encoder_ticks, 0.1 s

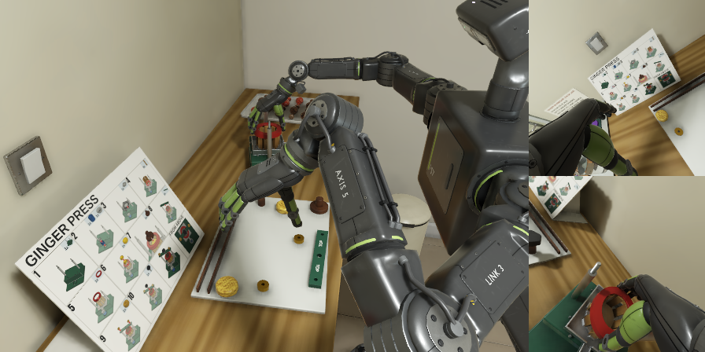R joints 86 79 -90 76 106 -51 -26, 509 -518 135, 1 2 -100, 96 28 1, 93, tips 15 -5 125, 21 104 125, 4 102 125, -12 98 122, -28 98 105. L joints 90 51 -59 121 71 -102 62, 449 195 307, 0 0 -100, -100 0 0, 96, tips 15 12 123, 21 -106 124, 4 -106 125, -13 -107 122, -28 -104 102. Torso joints 437. Base. Camera 385 726 736, 9 -84 -54, -99 -11 -1
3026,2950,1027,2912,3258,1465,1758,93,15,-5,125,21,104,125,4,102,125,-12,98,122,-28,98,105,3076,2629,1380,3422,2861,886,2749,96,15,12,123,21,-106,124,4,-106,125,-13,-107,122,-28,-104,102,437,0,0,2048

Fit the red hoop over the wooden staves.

3026,2950,1027,2913,3258,1465,1759,80,15,-6,125,21,105,125,4,103,125,-12,99,122,-28,99,106,3076,2629,1380,3422,2861,886,2749,96,15,12,123,21,-106,124,4,-106,125,-13,-107,122,-28,-104,102,437,0,0,2048
